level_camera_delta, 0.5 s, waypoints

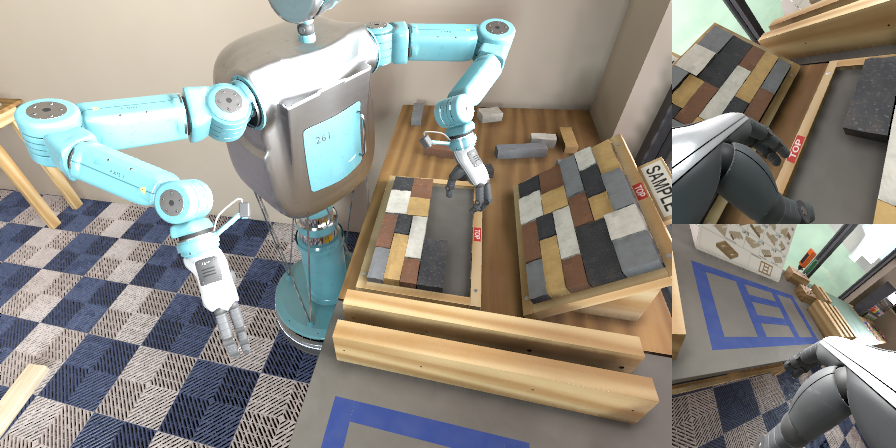R -228 551 381, 0 100 0, 33 0 -94, 96, tips 15 -12 123, 21 106 124, 4 106 125. L 256 638 758, -17 98 5, -65 -15 75, 58, tips 15 -10 125, 21 -83 125, 4 -83 126. Base. Camera 715, -7 67 74, 100 10 0

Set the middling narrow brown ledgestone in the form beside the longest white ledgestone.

R500500500500500500500 L542500674489565493501t500500500i500500500m500500500 B500500500
